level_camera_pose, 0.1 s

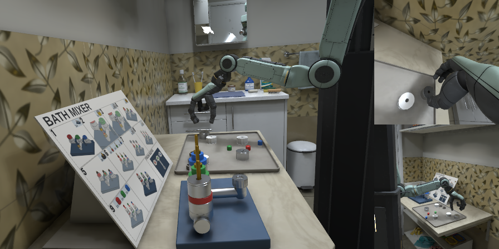R 54 247 1115, 0 100 -1, -89 1 46, 54, tips 20 20 149, 31 92 150, 8 93 150, -13 48 80. Base. Camera 337, -2 23 97, 100 7 0
R514562529500600499411501546054t500500500i500500500m500500500r500500500 B500500500

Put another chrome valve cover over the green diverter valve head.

R513566530500600500410500544054
